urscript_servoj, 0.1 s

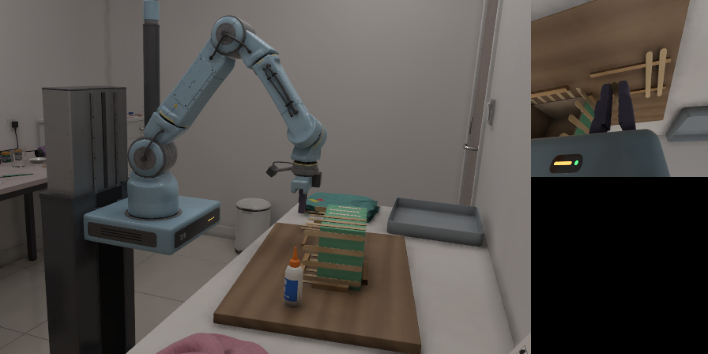R joints -9 30 -14 114 0 44 -30, 518 -13 106, 0 0 -100, -11 99 0, 10. Torso joints 535. Base. Camera 823 -1197 451, -32 92 -22, 94 34 4
servoj([-0.1623, 0.5216, -0.2496, 1.9810, 0.0000, 0.7725, -0.5263])
rq_move(220)
set_torso([0.535])
set_base([0.000, 0.000, 0.0000])

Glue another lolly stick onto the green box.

servoj([-0.1145, 0.4637, -0.2669, 1.9225, -0.0725, 0.9103, -0.5969])
rq_move(255)
